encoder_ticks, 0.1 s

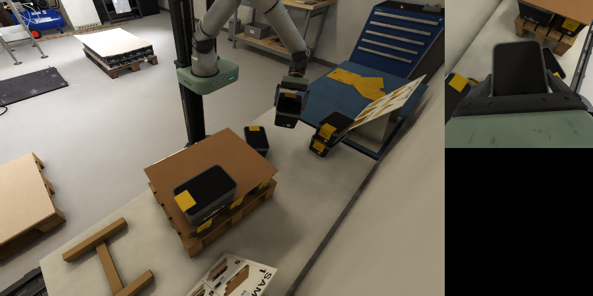R joints 9 42 39 109 100 -68 -44, 577 45 975, 34 -58 -74, -86 -51 0, 109. Torso joints 569. Base. Camera 924 -679 1484, -51 47 -73, 68 74 0
2156,2522,2494,3286,3180,1277,1552,109,569,0,0,2048

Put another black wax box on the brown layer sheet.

2199,2509,2476,3258,3202,1280,1518,90,569,0,0,2048
